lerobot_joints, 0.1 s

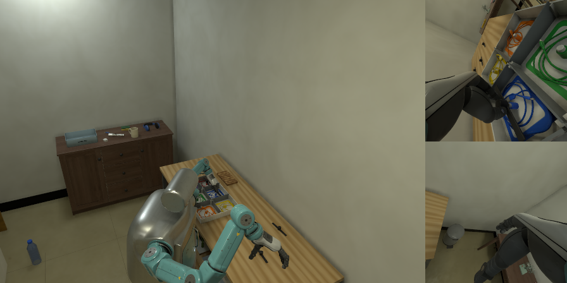R joints 120 35 -53 76 71 -115 34, 505 -257 538, 0 0 -100, 100 0 0, 96, tips 15 -12 123, 21 106 124, 4 106 125. L joints -34 54 77 46 91 -96 -126, 114 740 63, 25 24 -94, -70 71 0, 7, tips 16 -31 124, 16 -61 125, 7 -45 63. Torso joints 346. Base. Camera 453 -1039 1406, -18 87 -46, 97 22 3
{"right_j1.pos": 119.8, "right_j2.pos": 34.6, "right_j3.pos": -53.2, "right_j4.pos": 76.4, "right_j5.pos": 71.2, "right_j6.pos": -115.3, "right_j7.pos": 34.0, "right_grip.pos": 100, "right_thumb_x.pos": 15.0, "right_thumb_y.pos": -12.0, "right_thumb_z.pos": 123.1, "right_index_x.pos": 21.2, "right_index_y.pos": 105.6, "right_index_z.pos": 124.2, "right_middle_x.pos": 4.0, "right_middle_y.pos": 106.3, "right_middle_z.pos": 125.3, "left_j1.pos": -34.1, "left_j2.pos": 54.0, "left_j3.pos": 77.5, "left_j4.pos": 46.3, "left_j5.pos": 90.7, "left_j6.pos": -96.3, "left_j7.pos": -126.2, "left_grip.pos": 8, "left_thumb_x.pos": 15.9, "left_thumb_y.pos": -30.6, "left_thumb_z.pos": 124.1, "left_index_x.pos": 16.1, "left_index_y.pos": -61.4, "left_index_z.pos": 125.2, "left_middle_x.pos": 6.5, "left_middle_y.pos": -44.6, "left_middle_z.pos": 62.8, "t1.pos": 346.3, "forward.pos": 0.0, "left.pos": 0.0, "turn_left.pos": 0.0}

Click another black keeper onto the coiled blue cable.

{"right_j1.pos": 119.7, "right_j2.pos": 34.7, "right_j3.pos": -53.2, "right_j4.pos": 76.4, "right_j5.pos": 71.2, "right_j6.pos": -115.3, "right_j7.pos": 34.0, "right_grip.pos": 100, "right_thumb_x.pos": 15.0, "right_thumb_y.pos": -12.0, "right_thumb_z.pos": 123.1, "right_index_x.pos": 21.2, "right_index_y.pos": 105.6, "right_index_z.pos": 124.3, "right_middle_x.pos": 4.0, "right_middle_y.pos": 106.3, "right_middle_z.pos": 125.3, "left_j1.pos": -34.0, "left_j2.pos": 52.8, "left_j3.pos": 78.1, "left_j4.pos": 47.4, "left_j5.pos": 90.9, "left_j6.pos": -95.9, "left_j7.pos": -126.8, "left_grip.pos": 0, "left_thumb_x.pos": 18.3, "left_thumb_y.pos": -49.7, "left_thumb_z.pos": 118.1, "left_index_x.pos": 18.4, "left_index_y.pos": -44.4, "left_index_z.pos": 119.3, "left_middle_x.pos": 6.5, "left_middle_y.pos": -44.7, "left_middle_z.pos": 62.8, "t1.pos": 346.3, "forward.pos": 0.0, "left.pos": 0.0, "turn_left.pos": 0.0}
